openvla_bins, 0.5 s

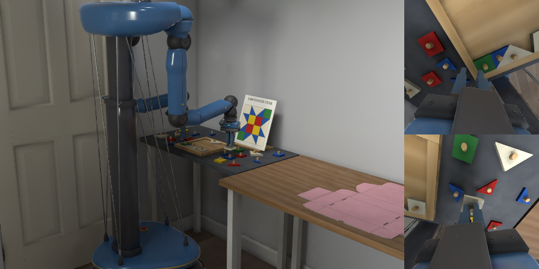R 148 50 2646, 1 97 25, 93 9 -35, 11. L -107 3 2854, 1 97 25, 3 25 -97, 26. Base. Camera 810, 0 -97 -26

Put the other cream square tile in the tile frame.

89 107 205 129 132 129 0 88 114 181 128 118 126 70 128 128 128
